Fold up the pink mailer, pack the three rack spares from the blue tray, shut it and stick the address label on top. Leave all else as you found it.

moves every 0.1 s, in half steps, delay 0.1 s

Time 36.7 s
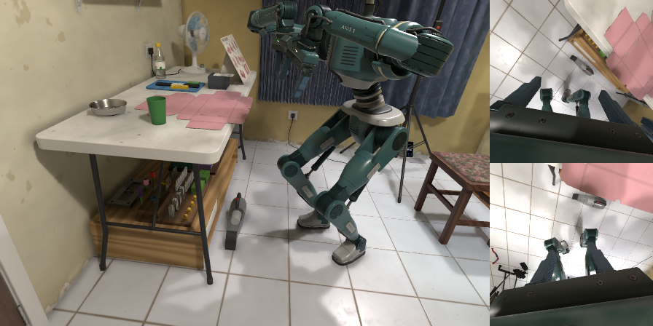C528 R536555549500600500465499594060e514511617 L533555490475595519472474592110e606520430

B528483426
B529482424
B528482424
B527483427
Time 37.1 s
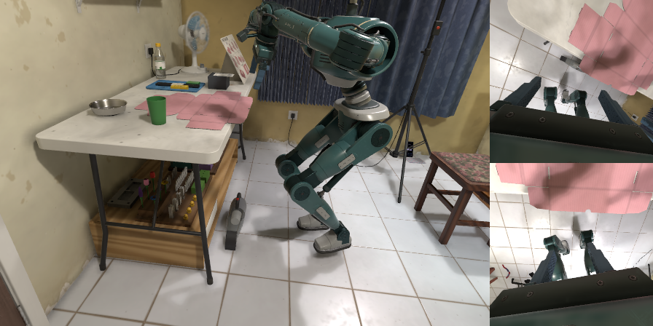C528 R521555571500600500487500599060e515511642 L506555514480595524493474596110e565520439

B525484432
B523486440
B519489450
B515492461
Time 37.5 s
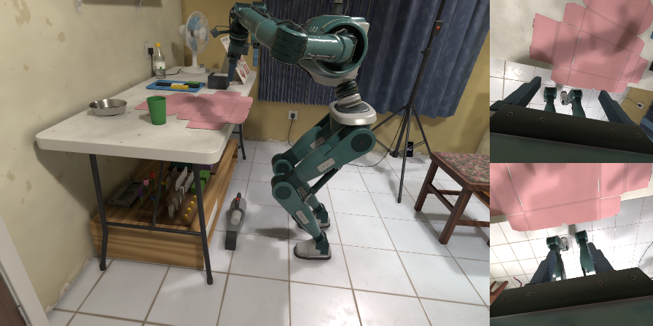C528 R512555595500600500508500600060e522511669 L485555542486595527513474596110e523520460

B510495474
B505498488
hold
hold
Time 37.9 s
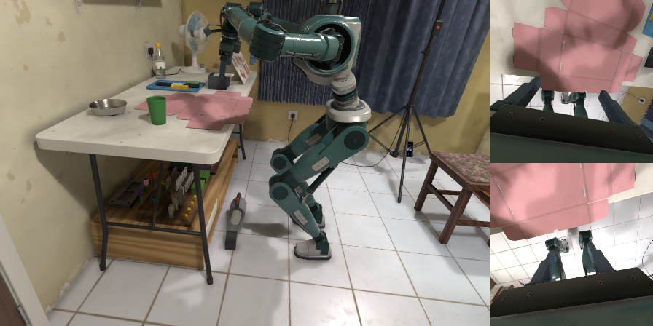C528 R511555601500600500513500599060e524511674 L482555549487595528518474595110e515520465

hold
hold
E501501
E510514
E527538
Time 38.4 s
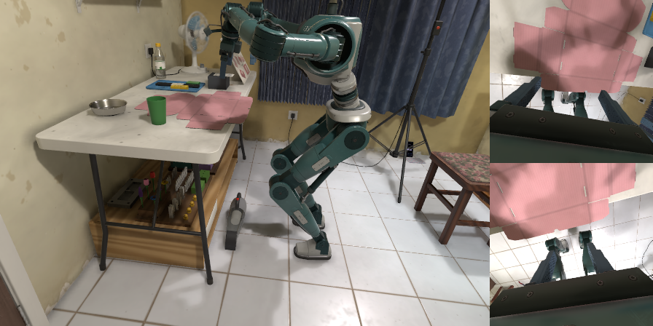C528 R511555600500600500513500599060e524511674 L482555549487595528517474595110e515520465

E544562
E550570
E539554
hold
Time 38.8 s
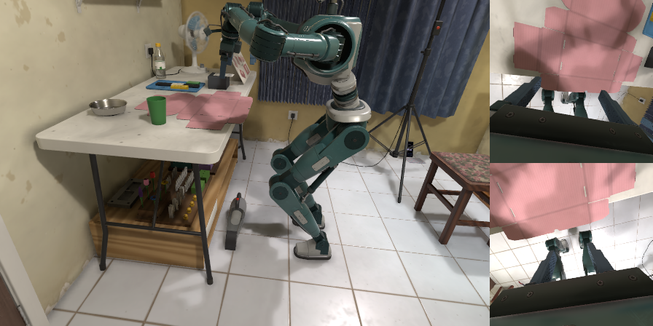C528 R511555600500600500513500599060e524511674 L482555549487595528517474595110e515520465

hold
hold
hold
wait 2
R504520500 L493514509498500500494
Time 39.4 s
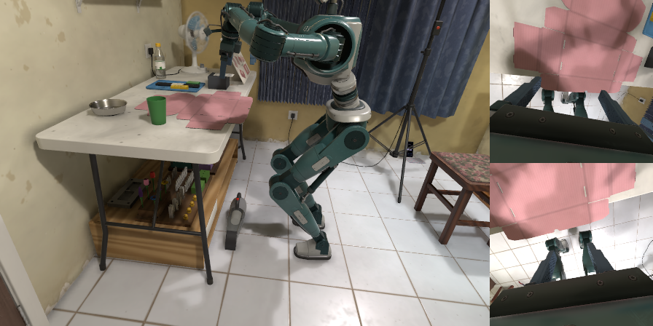C528 R511555600500600500513500599060e524511674 L482555549487595528517474595110e515520465

R508544499500502500500 L484532520494498501500
R510572501 L472554536490498499500
R512588501500502500500 L465568545488496499500
R516600500500504500500 L462576549486496500500
